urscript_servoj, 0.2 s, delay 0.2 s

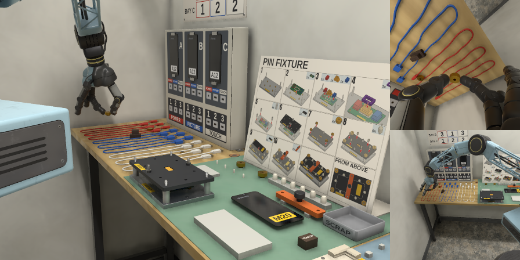R joints -24 64 21 59 -34 45 -52, 878 508 96, 31 8 -95, -25 97 0, 21, tips 0 -24 176, 30 106 171, 0 20 178, -30 105 171. Torso joints 516. Base. Camera -135 -482 350, 83 50 -23, 52 -85 0
servoj([-0.4183, 1.1235, 0.3602, 1.0245, -0.5986, 0.7822, -0.9103])
rq_move(220)
set_thumb([0.000, -0.024, 0.176])
set_index([0.030, 0.106, 0.171])
set_middle([0.000, 0.020, 0.178])
set_ring([-0.030, 0.105, 0.171])
set_torso([0.516])
set_base([0.000, 0.000, 0.0000])

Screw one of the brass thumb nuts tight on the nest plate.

servoj([-0.3460, 0.9357, 0.3247, 1.4028, -0.6184, 0.6034, -0.8409])
rq_move(246)
set_thumb([0.000, -0.016, 0.173])
set_index([0.030, 0.099, 0.174])
set_middle([0.000, 0.009, 0.174])
set_ring([-0.030, 0.097, 0.175])
set_base([0.000, 0.000, 0.0001])
